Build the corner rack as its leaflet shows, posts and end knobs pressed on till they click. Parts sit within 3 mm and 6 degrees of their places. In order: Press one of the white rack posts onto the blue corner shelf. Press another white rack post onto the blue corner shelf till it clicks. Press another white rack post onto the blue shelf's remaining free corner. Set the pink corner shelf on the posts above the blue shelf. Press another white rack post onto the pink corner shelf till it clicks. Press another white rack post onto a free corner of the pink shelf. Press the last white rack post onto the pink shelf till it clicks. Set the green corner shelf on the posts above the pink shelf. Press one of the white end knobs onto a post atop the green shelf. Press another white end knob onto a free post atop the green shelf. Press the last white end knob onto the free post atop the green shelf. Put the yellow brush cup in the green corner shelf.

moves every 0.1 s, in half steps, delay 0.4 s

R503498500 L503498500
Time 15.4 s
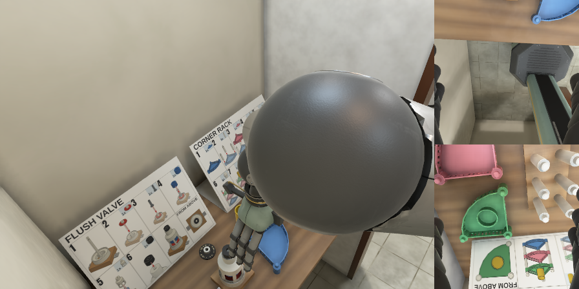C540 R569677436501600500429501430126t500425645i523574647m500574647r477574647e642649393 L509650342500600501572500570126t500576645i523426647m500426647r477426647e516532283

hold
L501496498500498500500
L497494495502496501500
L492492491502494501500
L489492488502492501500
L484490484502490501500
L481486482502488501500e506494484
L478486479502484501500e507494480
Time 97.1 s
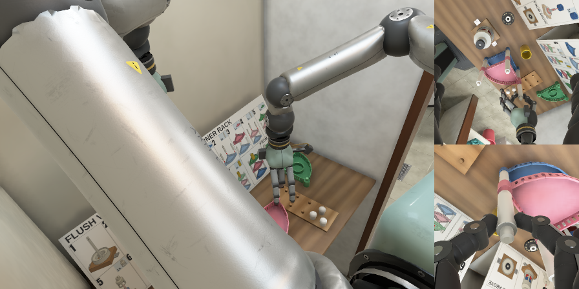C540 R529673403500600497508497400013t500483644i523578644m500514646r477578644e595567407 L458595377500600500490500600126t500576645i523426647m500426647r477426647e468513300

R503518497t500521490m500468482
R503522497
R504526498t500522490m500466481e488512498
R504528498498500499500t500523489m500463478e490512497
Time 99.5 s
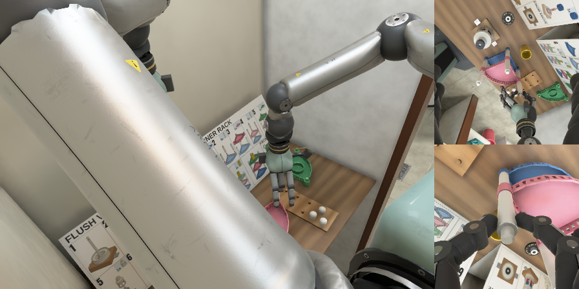C540 R529676403500600497508497400017t500482644i523578644m500517646r477578644e594569407 L458594376500600500490500600126t500576645i523426647m500426647r477426647e468513300

Rt500496500
Ri500508496r500508496
R501496498t500497501i500514492m500502500r500514492
R501490498t500494501i500516490m500505500r500516490
R501482498t500491501i500513491m500508500r500513491
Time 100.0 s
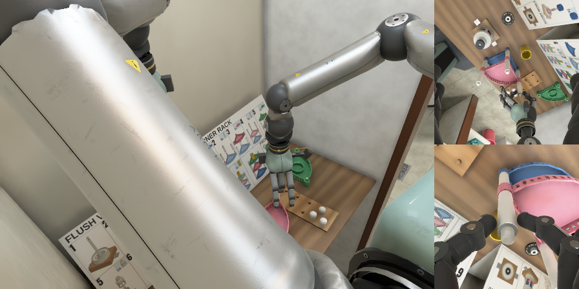C540 R529676403500600497508497400023t500479644i523581644m500520646r477581644e594569407 L458595377500600500490500600126t500576645i523426647m500426647r477426647e468513300

R503470500t500488501i500509493m500511501r500509493
R504458501t500487501i500506495m500512501r500506495
R508452509500504500500t500487500m500512500
R511452517500508503500t500487500m500512500
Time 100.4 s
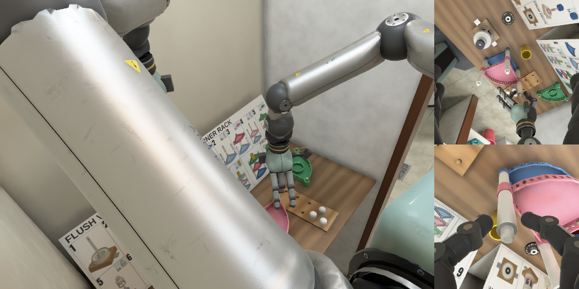C540 R529675403500600497508497400031t500475644i523595636m500524646r477595636e594568407 L458595377500600500490500600126t500576645i523426647m500426647r477426647e468513300

R518462531500514503500t500487500m500512500
R524472543500518503500t500487500m500512500e530486504
R530486551500522503500t500487500m500512500e533490504
R532496558502524504500t500487500m500512500
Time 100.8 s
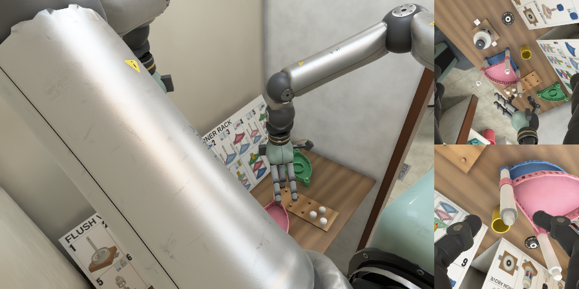C540 R530666404499600497506497400058t500462645i523602630m500537647r477602630e598563407 L458595376500600500490500600126t500576645i523426647m500426647r477426647e468513300

R534504560502524504500t500487500m500512500
R532508558502524504500t500486500m500512500
R532514558503524505500t500488500m500512500
R531518557503524505500t500490500m500511499
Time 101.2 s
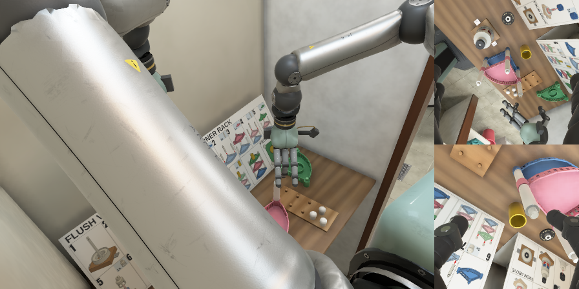C540 R535661415496600498491498400087t500448645i523602630m500552647r477602630e607561409 L458595377501600500490500600126t500576645i523426647m500426647r477426647e468513300

R532518555503524505500m500509499
R532518555503524505500t500494500
R531520557503524505500t500495500
R529520556503524503500
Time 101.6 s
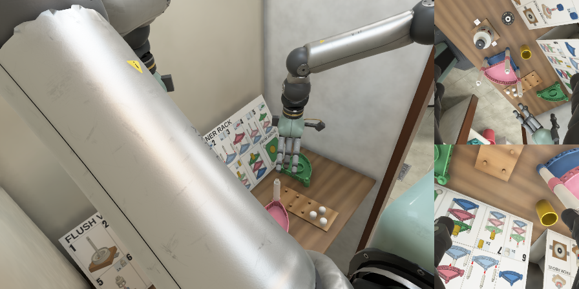C540 R542664428493600500474498404117t500433645i523602630m500567647r477602630e614564409 L458595377500600500490500600126t500576645i523426647m500426647r477426647e468513300

R530520554503524503500
R530520554505524504500
R530520554505524504500e499514502
R529520553505524504500
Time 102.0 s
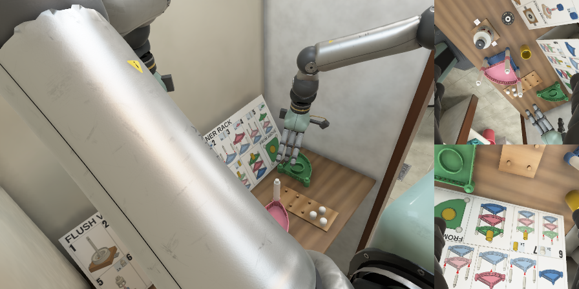C540 R549669442489599504456499410126t500425645i523602630m500574646r477602630e618568410 L458595377500600500490500600126t500576645i523426647m500426647r477426647e468513300

R529522553505522504500
R528524550503520503500
R522520542503512503500
R517518533503506500500
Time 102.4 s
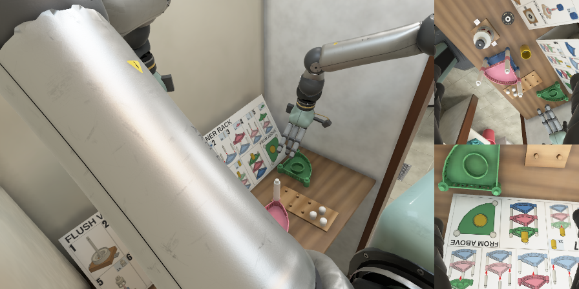C540 R555674455488599508440499420126t500424645i523602630m500574646r477602630e620571410 L458595377500600500490500600126t500576645i523426647m500426647r477426647e468513300

R512514520503504500500
R505510509
hold
hold
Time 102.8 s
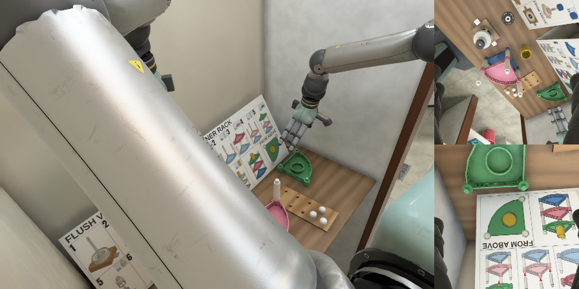C540 R561679465487599511431499428126t500424645i523602630m500574646r477602630e618576409 L458595377500600500490500600126t500576645i523426647m500426647r477426647e468513300

R501498496
hold
hold
hold
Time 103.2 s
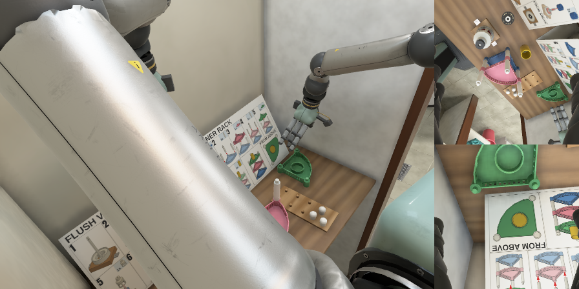C540 R562681468487598512430500429126t500424645i523602630m500574646r477602630e617577409 L458595377500600500490500600126t500576645i523426647m500426647r477426647e468513300

R498496496
hold
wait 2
R501500496 L500502494
R501510496e487514500 L498512496e501516508
